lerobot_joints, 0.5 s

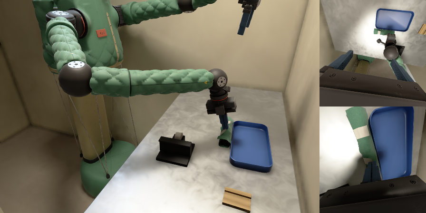R joints 76 41 -86 85 69 -71 -49, 939 -244 74, 27 3 -96, 96 10 27, 1. L joints 99 -5 -76 39 89 -115 46, 947 -144 453, -18 8 -98, -1 -100 -8, 110. Torso joints 751. Base. Camera 1059 -1034 579, -42 78 -47, 89 46 -4
{"right_j1.pos": 75.7, "right_j2.pos": 40.7, "right_j3.pos": -85.9, "right_j4.pos": 85.1, "right_j5.pos": 68.9, "right_j6.pos": -71.4, "right_j7.pos": -49.1, "right_grip.pos": 1, "left_j1.pos": 98.8, "left_j2.pos": -5.1, "left_j3.pos": -75.9, "left_j4.pos": 39.1, "left_j5.pos": 89.3, "left_j6.pos": -115.1, "left_j7.pos": 46.1, "left_grip.pos": 100, "t1.pos": 751.0, "forward.pos": 0.0, "left.pos": 0.0, "turn_left.pos": 0.0}

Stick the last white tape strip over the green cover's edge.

{"right_j1.pos": 76.9, "right_j2.pos": 33.1, "right_j3.pos": -86.6, "right_j4.pos": 70.1, "right_j5.pos": 81.3, "right_j6.pos": -83.5, "right_j7.pos": -58.9, "right_grip.pos": 0, "left_j1.pos": 98.8, "left_j2.pos": -5.1, "left_j3.pos": -75.9, "left_j4.pos": 39.3, "left_j5.pos": 89.3, "left_j6.pos": -115.1, "left_j7.pos": 46.3, "left_grip.pos": 100, "t1.pos": 751.6, "forward.pos": 0.0, "left.pos": 0.0, "turn_left.pos": 0.0}
